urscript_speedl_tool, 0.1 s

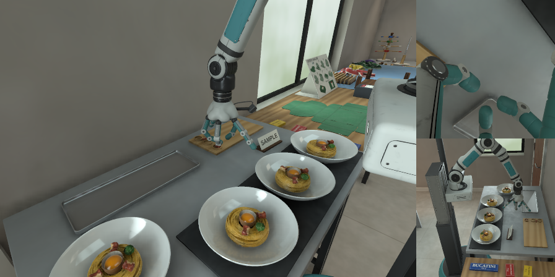R 39 364 672, 0 100 -1, -81 -1 -59, 30, tips 0 -24 133, 113 -37 129, 13 18 133, -13 18 133, -112 -37 130. Base. Camera 456, -1 46 89, 100 3 0

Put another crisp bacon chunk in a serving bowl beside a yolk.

speedl(in_tool([-0.139, -0.083, 0.006, -0.01, -0.05, -0.44]), a=5)
rq_move(204)
set_thumb([0.000, 0.046, -0.020])
set_index([-0.010, 0.010, 0.010])
set_middle([0.000, 0.000, 0.000])
set_ring([0.000, 0.000, 0.000])
set_little([0.000, 0.000, 0.000])
set_base([0.000, 0.000, 0.00])
